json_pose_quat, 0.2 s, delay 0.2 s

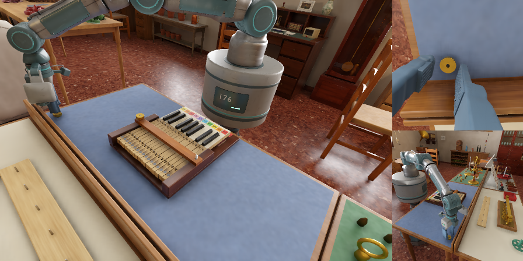R 526 -577 764, 0 0 -100, 62 79 0, 36. Base. Camera 920 119 1196, -76 -25 -60, -39 92 10
{"arm": {"position": [0.526, -0.577, 0.764], "rotation": [0.002, 0.328, 0.945, 0.000], "gripper": 0.036}, "base": [0.000, 0.000, 0.000]}

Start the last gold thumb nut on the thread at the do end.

{"arm": {"position": [0.527, -0.578, 0.748], "rotation": [0.003, 0.329, 0.944, -0.001]}}
